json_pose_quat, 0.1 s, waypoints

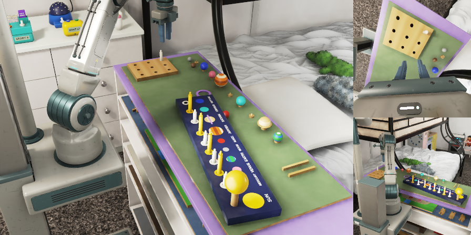R 514 353 169, -1 0 -100, 89 46 -1, 29. Base. Camera -49 -999 754, 34 76 -56, 91 -42 -1
{"arm": {"position": [0.514, 0.353, 0.169], "rotation": [0.006, -0.518, -0.856, 0.004], "gripper": 0.029}, "base": [0.000, 0.000, 0.000]}

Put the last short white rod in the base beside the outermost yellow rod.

{"arm": {"position": [0.529, 0.434, 0.139], "rotation": [0.004, -0.454, -0.891, 0.001]}, "base": [0.000, 0.000, 0.001]}
